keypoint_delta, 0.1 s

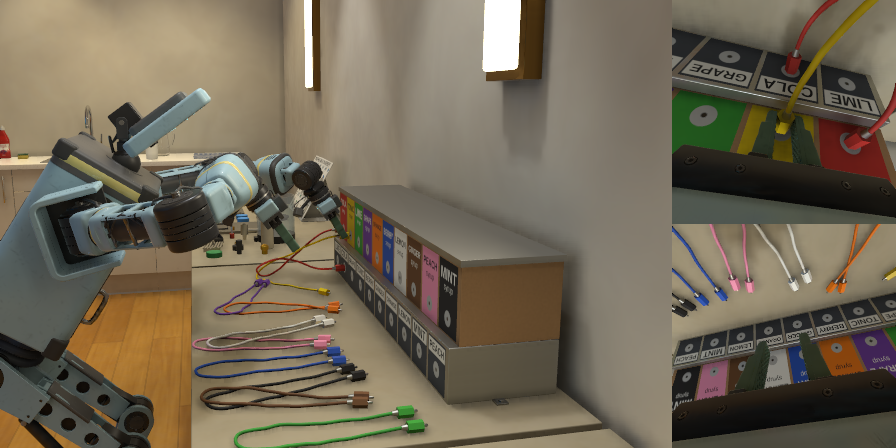R -104 334 1522, 56 82 13, -21 0 98, 38. L 17 405 1987, 50 86 10, -19 0 98, 19. Base. Camera 557, 0 19 98, 100 1 0

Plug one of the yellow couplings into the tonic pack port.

R502501500499500501499500501 L515501504506499480498499518 B500500500
